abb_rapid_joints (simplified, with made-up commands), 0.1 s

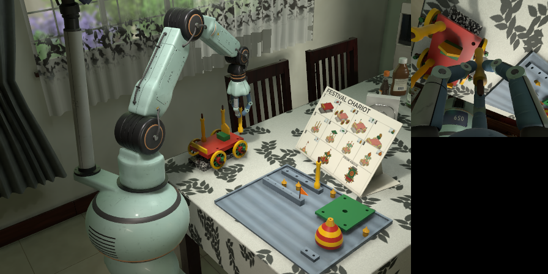R joints 3 29 92 0 50 103, 531 -27 206, 3 -1 -100, -27 -96 0, 11, tips 0 -13 146, 12 6 147, -11 6 146. Torso joints 286. Base. Camera -853 -871 961, 71 53 -47, 57 -82 -6
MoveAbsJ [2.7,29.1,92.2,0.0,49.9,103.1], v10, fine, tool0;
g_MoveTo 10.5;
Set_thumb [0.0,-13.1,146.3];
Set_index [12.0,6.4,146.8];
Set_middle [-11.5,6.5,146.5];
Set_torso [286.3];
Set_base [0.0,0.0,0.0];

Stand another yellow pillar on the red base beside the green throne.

MoveAbsJ [1.0,30.3,91.9,0.2,48.9,104.4], v200, fine, tool0;
g_MoveTo 0.0;
Set_thumb [0.0,-8.2,144.2];
Set_index [5.0,2.6,143.6];
Set_middle [-5.3,3.4,143.4];
